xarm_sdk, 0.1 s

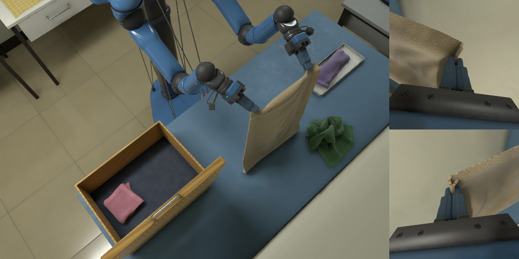R 779 -148 1357, 90 26 -36, -37 0 -93, 5. L 781 134 1356, 90 -26 -36, 37 -1 93, 4. Base. Camera 1138 -634 2425, -37 23 -90, 64 77 -7
right.set_servo_cartesian([779.1, -148.2, 1356.8, -111.0, 5.8, -76.0])
right.set_gripper_position(41)
left.set_servo_cartesian([780.9, 133.7, 1356.0, 111.1, 5.2, 75.8])
left.set_gripper_position(36)
base.move(0.0, 0.0, 0.0)

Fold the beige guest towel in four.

right.set_servo_cartesian([734.4, -148.5, 1347.4, -111.5, 5.5, -76.0])
right.set_gripper_position(38)
left.set_servo_cartesian([736.2, 133.4, 1346.6, 111.4, 5.7, 75.8])
left.set_gripper_position(0)
base.move(0.0, -0.1, 0.0)
